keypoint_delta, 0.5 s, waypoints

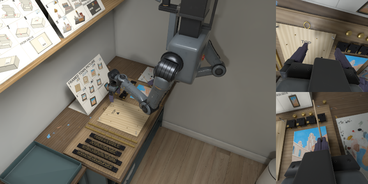R 121 1282 1506, -68 66 32, 43 0 90, 5. L -151 1266 1328, 0 100 0, 43 0 90, 94. Base. Camera 1370, 1 68 74, 100 -2 0

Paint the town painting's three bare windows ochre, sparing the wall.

R507503497502500504498500496 L500499500 B500500500
